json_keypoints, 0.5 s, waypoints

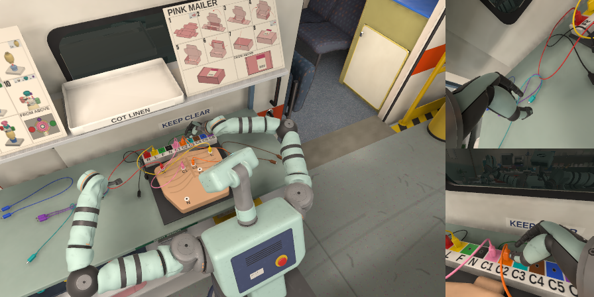R 687 17 95, 11 68 -72, 99 -14 2, 5, tips 13 28 104, 13 53 105, 6 38 53. L 521 440 136, -3 6 -100, -97 -24 1, 16, tips 13 -19 104, 13 -59 105, 5 -37 62. Base. Camera -226 263 1096, 58 -27 -76, -44 -90 -2
{"right": {"points": [673.2, -64.6, 181.8, 674.3, 19.0, 94.8, 699.0, 15.4, 95.3], "thumb": [13.3, 27.9, 103.8], "index": [13.3, 53.0, 105.1], "middle": [5.7, 38.0, 52.8]}, "left": {"points": [524.3, 433.5, 256.2, 503.3, 436.2, 136.7, 538.3, 444.8, 136.2], "thumb": [12.6, -19.4, 104.3], "index": [12.9, -59.1, 105.4], "middle": [5.5, -37.0, 62.2]}, "base": [0.0, 0.0, 0.000]}

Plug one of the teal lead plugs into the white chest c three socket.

{"right": {"points": [655.1, -167.7, 262.9, 675.5, -62.6, 205.7, 709.4, -69.6, 216.5], "thumb": [13.3, 19.4, 103.7], "index": [13.1, 60.1, 105.0], "middle": [5.7, 37.0, 61.2]}, "left": {"points": [605.8, 383.3, 177.8, 566.8, 450.2, 84.4, 602.0, 460.6, 84.3], "thumb": [13.0, -19.6, 104.0], "index": [12.9, -59.7, 105.3], "middle": [5.4, -36.9, 62.4]}, "base": [0.1, 0.0, 0.000]}
